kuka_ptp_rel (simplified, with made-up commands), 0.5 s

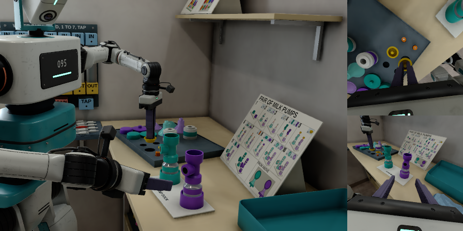R joints 57 72 -75 107 -38 35 -77, 477 -156 149, 31 86 -41, 94 -34 0, 73. L joints 78 94 -87 131 85 -82 33, 299 388 87, 1 0 -100, -8 -100 0, 11. Torso joints 380. Base. Camera 714 -959 529, -23 94 -25, 97 24 3

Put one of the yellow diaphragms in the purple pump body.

R: PTP_REL {A1 -0.21, A2 -0.18, A3 -0.41, A4 -0.30, A5 0.47, A6 -0.24, A7 -0.93}
L: PTP_REL {A1 10.91, A2 -11.08, A3 9.29, A4 -2.53, A5 12.45, A6 -16.17, A7 -1.14}
L: GRIP(8.2)
SET_torso({t1 4.1})
